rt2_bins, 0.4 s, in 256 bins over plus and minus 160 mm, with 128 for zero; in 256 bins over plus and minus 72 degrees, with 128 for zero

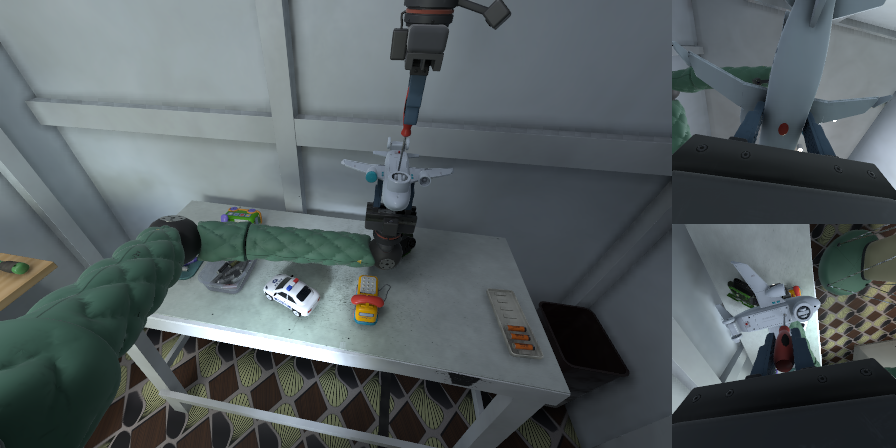R 627 -33 538, 1 1 -100, -100 2 -1, 22. L 650 -28 395, 0 0 100, 0 100 0, 51. Base. Head 9 39. Camera 149 13 684, 76 13 -64, 16 -99 0

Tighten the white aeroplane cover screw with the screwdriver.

0 125 130 128 129 130 38 255 128 128 128 128 128 128 159 128 128 128 128 128
